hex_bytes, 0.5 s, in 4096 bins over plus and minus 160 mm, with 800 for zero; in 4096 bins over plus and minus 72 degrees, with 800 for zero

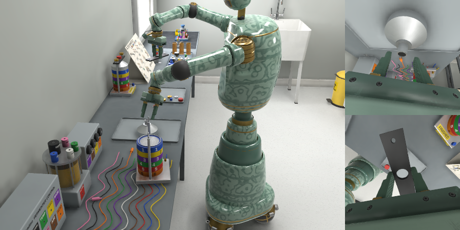R -97 628 2046, 0 100 -1, -74 1 67, 39. L -137 819 1613, -26 82 -50, 90 2 -43, 50. Base. Camera 920, 0 45 89, 100 1 0

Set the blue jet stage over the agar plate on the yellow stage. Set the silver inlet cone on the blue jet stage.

800800800800800800FCC7A17F27A7752A1E63F8C3800800800
